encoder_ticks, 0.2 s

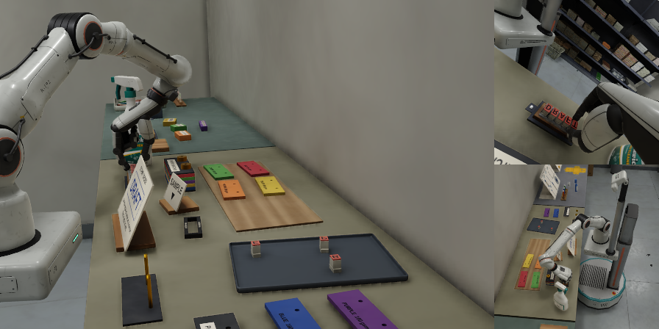R joints -62 48 64 -8 113 -169, 251 564 54, 0 0 -100, -99 -16 0, 9, tips 22 46 176, 22 88 178, 9 64 89, -14 61 79, -31 59 72. Torso joints 495. Base. Camera 519 -1075 464, 4 97 -25, 100 -5 -3
1341,2597,2776,1956,3329,123,9,22,46,176,22,88,178,9,64,89,-14,61,79,-31,59,72,495,0,0,2048

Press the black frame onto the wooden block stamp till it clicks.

1341,2590,2771,1948,3344,121,22,22,36,176,21,96,178,9,63,94,-14,59,84,-31,57,76,496,0,0,2048
